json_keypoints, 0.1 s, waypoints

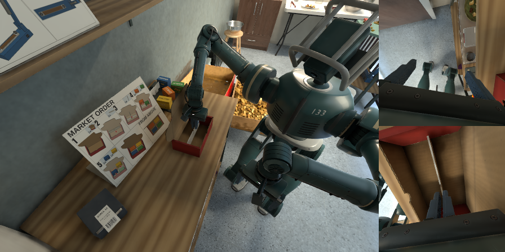R 342 -347 74, -2 -2 -100, 42 -91 1, 6. L 478 54 168, 0 0 -100, 0 -100 0, 110. Base. Camera 793 79 752, -47 -48 -74, -71 70 -1
{"right": {"points": [344.3, -344.8, 193.9, 336.0, -335.3, 73.8, 347.0, -359.1, 74.1]}, "left": {"points": [477.7, 53.6, 287.9, 477.7, -11.4, 167.9, 477.6, 118.6, 167.9]}, "base": [0.0, 0.0, 0.000]}

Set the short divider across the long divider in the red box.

{"right": {"points": [339.7, -345.4, 237.4, 330.4, -335.1, 117.4, 342.2, -360.7, 117.6]}}
